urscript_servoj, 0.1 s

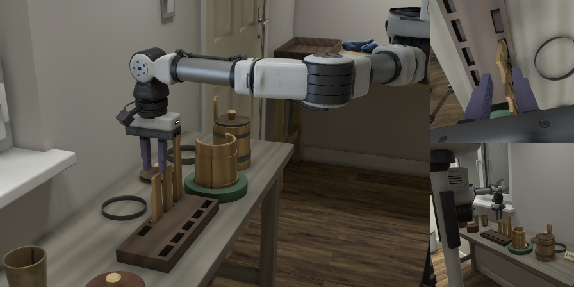R joints -73 92 91 80 -92 -89 82, 741 322 164, 0 0 -100, 100 1 0, 26. Torso joints 638. Base. Camera 229 1261 613, 34 -87 -35, -93 -37 0
servoj([-1.2696, 1.6056, 1.5892, 1.3973, -1.6127, -1.5606, 1.4297])
rq_move(195)
set_torso([0.638])
set_base([0.000, 0.000, 0.0000])

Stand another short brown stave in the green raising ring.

servoj([-1.2695, 1.5862, 1.6160, 1.4012, -1.5985, -1.5310, 1.4343])
set_torso([0.644])
